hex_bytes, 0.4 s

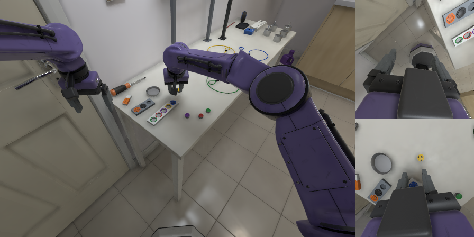R -12 468 570, -4 93 35, 99 1 11, 38. L -277 387 376, 0 100 0, 100 0 7, 94. Camera 526, 0 77 64, 100 0 0

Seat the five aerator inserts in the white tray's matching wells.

95A8C19118349E879C98F800800800800800800000
